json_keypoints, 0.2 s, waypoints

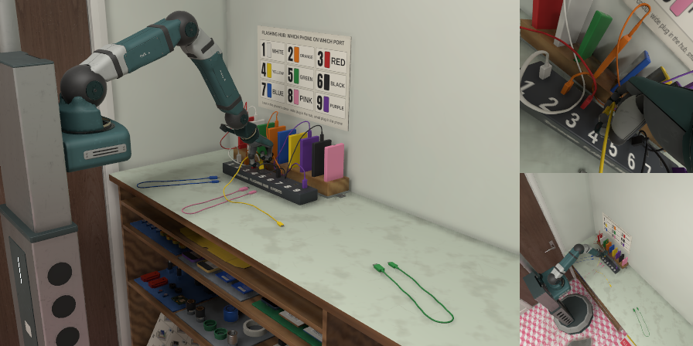R 700 105 55, 5 9 -100, 100 3 5, 4, tips 18 32 107, 19 59 109, 7 45 63. Base. Camera -550 -1573 732, 56 76 -32, 80 -60 -1
{"arm": {"points": [694.7, 94.9, 174.0, 688.3, 105.1, 54.0, 712.4, 105.7, 55.2], "thumb": [18.4, 32.5, 107.0], "index": [18.7, 58.6, 108.9], "middle": [6.5, 44.7, 63.2]}, "base": [0.0, 0.0, 0.000]}

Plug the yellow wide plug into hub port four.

{"arm": {"points": [695.5, 92.4, 170.0, 690.7, 102.4, 50.1, 710.7, 102.9, 51.0], "thumb": [19.4, 48.5, 98.0], "index": [21.6, 42.6, 98.9], "middle": [6.5, 44.7, 63.1]}}
